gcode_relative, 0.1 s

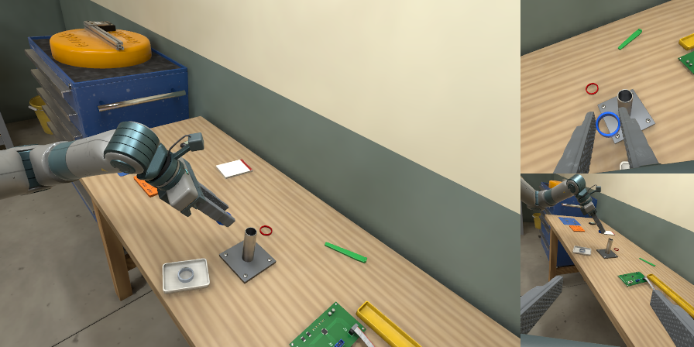R 615 -26 1053, -14 93 -34, 98 18 9, 128. L 464 596 937, 58 30 -75, 46 -89 0, 34. Camera 524 73 1422, 1 82 -57, 99 6 11

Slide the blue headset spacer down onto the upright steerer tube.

T2 G91 G1 X14.0 Y-1.5 Z-2.1 A-0.1 B-0.2 C0.8 S24.1
